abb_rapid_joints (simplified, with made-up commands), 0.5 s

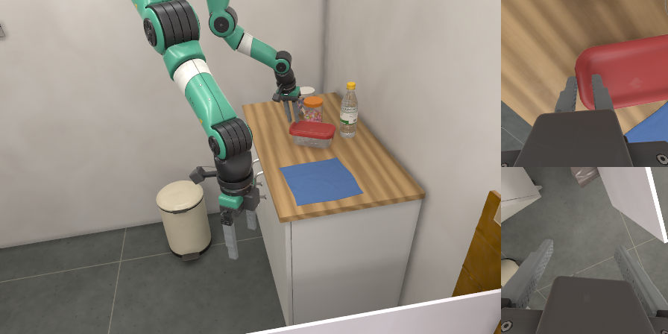R joints 31 48 7 0 -55 -31, 360 -419 198, 0 0 -100, 0 -100 0, 80. L joints 19 -3 63 -11 -52 75, 215 313 92, 9 19 -98, 100 -3 8, 19. Torso joints 590. Base. Camera 654 -913 771, -38 73 -56, 91 42 -8
T_ROB_R: MoveAbsJ [31.3,48.2,6.9,0.0,-55.1,-31.3], v10, fine, tool0;
T_ROB_R: g_MoveTo 80.0;
T_ROB_L: MoveAbsJ [19.4,-2.8,63.1,-10.7,-52.3,75.3], v10, fine, tool0;
T_ROB_L: g_MoveTo 19.1;
Set_torso [589.5];
Set_base [0.0,0.0,0.0];

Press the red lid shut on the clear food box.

T_ROB_R: MoveAbsJ [31.3,48.2,6.9,0.0,-55.1,-31.4], v10, fine, tool0;
T_ROB_L: MoveAbsJ [17.2,-1.8,61.1,-12.4,-46.2,57.0], v60, fine, tool0;
T_ROB_L: g_MoveTo 11.0;
Set_base [0.0,0.1,0.0];
